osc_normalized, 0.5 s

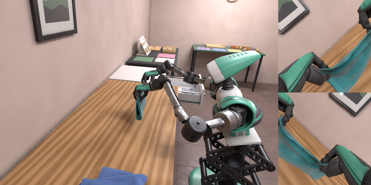R 641 -120 1009, 32 9 -94, 91 24 33, 2, tips 15 32 125, 24 46 124, 4 50 126, -10 43 56, -22 41 51. L 642 117 1010, 32 -7 -95, -92 21 -33, 4, tips 15 -30 125, 25 -49 125, 5 -51 126, -10 -43 56, -22 -42 51. Base. Camera 416 1260 1540, 17 -91 -39, -98 -20 3

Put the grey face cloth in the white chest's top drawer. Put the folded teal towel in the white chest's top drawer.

[0.000, 0.000, 0.000, 0.000, 0.000, 0.000, 1.00, 0.000, 0.000, 0.000, 0.000, 0.000, 0.000, 0.000, 0.000, 0.000, 0.000, 0.000, 0.000, 0.000, 0.000, 0.000, 0.000, 0.000, 0.000, 0.000, 0.000, 0.000, 1.00, 0.000, 0.000, 0.000, 0.000, 0.000, 0.000, 0.000, 0.000, 0.000, 0.000, 0.000, 0.000, 0.000, 0.000, 0.000, -0.089, -0.514, 0.003]
